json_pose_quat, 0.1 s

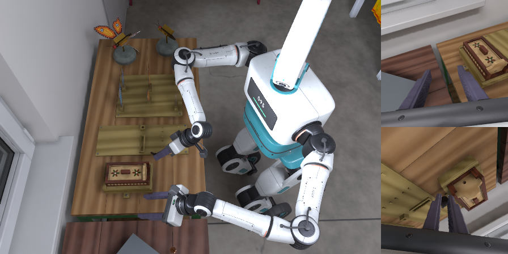R 552 -43 100, 62 -23 -75, 74 50 45, 15. L 670 168 170, 67 -45 -59, -55 -83 0, 60. Base. Camera 684 591 1317, -21 -50 -84, -93 37 2
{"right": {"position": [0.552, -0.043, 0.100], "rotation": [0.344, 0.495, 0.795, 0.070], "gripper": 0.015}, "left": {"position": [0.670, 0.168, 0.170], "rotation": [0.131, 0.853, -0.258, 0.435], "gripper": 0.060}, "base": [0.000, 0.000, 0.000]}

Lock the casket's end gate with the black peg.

{"right": {"position": [0.555, -0.014, 0.096], "rotation": [0.334, 0.347, 0.876, 0.013], "gripper": 0.000}}
